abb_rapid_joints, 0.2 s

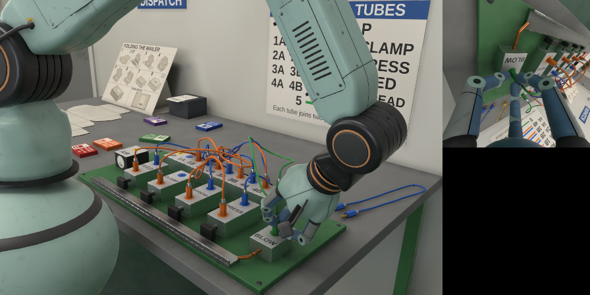R joints 72 47 103 -144 -64 17, 199 -345 61, 29 55 -78, 36 70 62, 11, tips 0 -21 147, 9 3 145, -10 3 145. Torso joints 292. Base. Camera -349 -575 406, 79 51 -34, 54 -84 0
MoveAbsJ [72.3,47.0,102.7,-144.1,-64.1,17.0], vmax, fine, tool0;
g_MoveTo 11.3;
Set_thumb [0.0,-20.6,146.8];
Set_index [9.1,3.0,145.5];
Set_middle [-10.3,3.0,145.1];
Set_torso [292.4];
Set_base [0.0,0.0,0.0];

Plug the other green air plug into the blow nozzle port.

MoveAbsJ [72.1,48.0,102.4,-144.0,-63.0,16.8], vmax, fine, tool0;
g_MoveTo 0.0;
Set_thumb [0.0,-19.9,146.9];
Set_index [-1.0,-3.1,139.5];
Set_middle [-0.1,-2.8,139.2];
Set_base [0.0,0.2,0.0];
